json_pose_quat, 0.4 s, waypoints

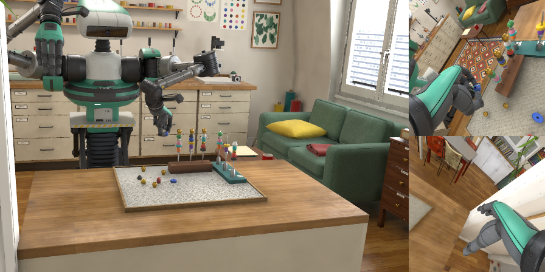R 575 -176 424, 0 0 -100, 100 0 0, 96, tips 15 -12 123, 21 106 124, 4 106 125, -13 107 122, -28 104 102. L 391 201 151, 0 -1 -100, 82 -57 0, 6, tips 18 -31 106, 18 -61 108, 7 -44 65, -10 -41 58, -22 -41 53. Base. Camera 1923 -144 563, -92 30 -25, 30 95 5
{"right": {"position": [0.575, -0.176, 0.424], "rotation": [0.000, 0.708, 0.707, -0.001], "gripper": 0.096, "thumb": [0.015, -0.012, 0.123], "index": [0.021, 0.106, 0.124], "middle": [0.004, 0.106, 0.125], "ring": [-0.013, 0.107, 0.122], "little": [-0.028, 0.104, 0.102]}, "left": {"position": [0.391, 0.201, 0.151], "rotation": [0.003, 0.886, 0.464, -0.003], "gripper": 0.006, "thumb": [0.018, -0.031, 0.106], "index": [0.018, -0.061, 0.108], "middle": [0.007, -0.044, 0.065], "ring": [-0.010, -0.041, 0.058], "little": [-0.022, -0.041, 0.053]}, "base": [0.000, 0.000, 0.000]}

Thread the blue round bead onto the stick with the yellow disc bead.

{"right": {"rotation": [-0.001, 0.708, 0.707, -0.002]}, "left": {"position": [0.414, 0.265, 0.208], "rotation": [0.001, 0.734, 0.679, -0.001], "gripper": 0.000, "thumb": [0.018, -0.033, 0.105], "index": [0.019, -0.056, 0.106], "middle": [0.007, -0.045, 0.065], "ring": [-0.010, -0.042, 0.057], "little": [-0.022, -0.041, 0.052]}}
